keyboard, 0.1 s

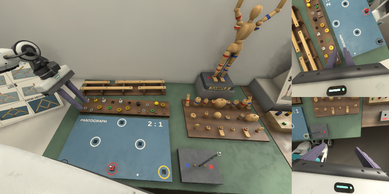R 387 264 30, 0 100 0, 96 0 -28, 128. L -291 444 335, 36 92 -12, -28 -1 -96, 28. Base. Head 16 50. Camera 564, 0 76 65, 100 0 0

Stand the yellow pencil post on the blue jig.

L> d4 f3 w22
